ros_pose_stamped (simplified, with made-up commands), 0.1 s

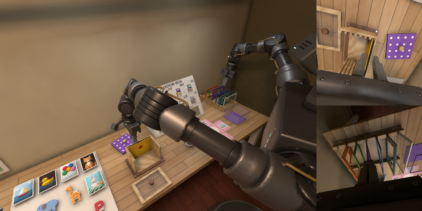R 451 -644 139, 12 27 -96, -92 38 0, 1. L 657 196 151, 1 1 -100, 93 -38 1, 18. Base. Camera 202 577 721, 50 -67 -55, -82 -57 -5
right_pose: {position: {x: 0.4513, y: -0.6441, z: 0.1395}, orientation: {x: -0.549, y: 0.822, z: 0.081, w: 0.124}}
right_gripper: {position: 0.0014}
left_pose: {position: {x: 0.6573, y: 0.1957, z: 0.1514}, orientation: {x: 0.829, y: 0.559, z: 0.005, w: 0.000}}
left_gripper: {position: 0.0182}
base: {forward: 0.0000, left: 0.0000, turn_left: 0.000}

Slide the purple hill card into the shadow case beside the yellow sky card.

right_pose: {position: {x: 0.4509, y: -0.6406, z: 0.1906}, orientation: {x: -0.550, y: 0.821, z: 0.078, w: 0.130}}
right_gripper: {position: 0.0002}
left_pose: {position: {x: 0.6503, y: 0.1861, z: 0.1940}, orientation: {x: 0.830, y: 0.557, z: 0.016, w: 0.023}}
